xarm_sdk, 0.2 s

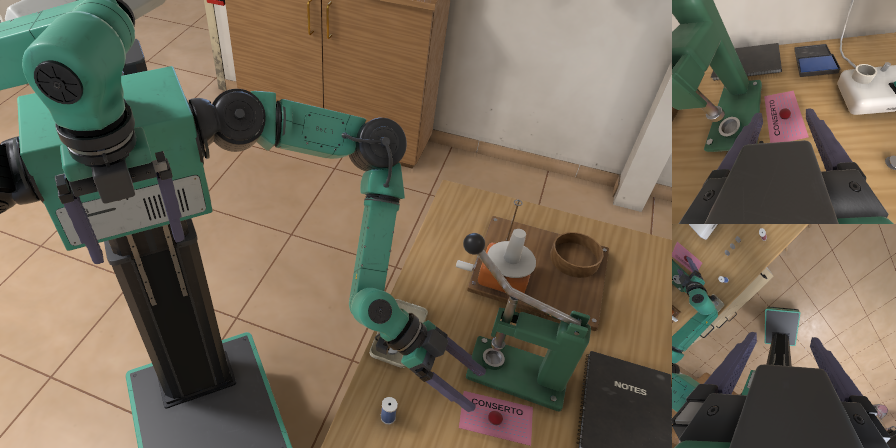R 390 8 1348, 0 0 -100, 0 -100 0, 80. L 504 465 899, 59 58 -56, 70 -71 0, 64. Camera 910 47 1850, -65 26 -71, 37 93 0
right.set_servo_cartesian([390.2, 8.1, 1347.7, 179.9, 0.1, 0.0])
right.set_gripper_position(850)
left.set_servo_cartesian([504.2, 465.2, 899.0, 179.9, -56.2, 44.9])
left.set_gripper_position(677)

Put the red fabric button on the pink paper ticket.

right.set_servo_cartesian([390.4, 8.0, 1347.7, 179.9, 0.1, 0.0])
left.set_servo_cartesian([485.8, 446.4, 916.7, 180.1, -56.3, 44.8])
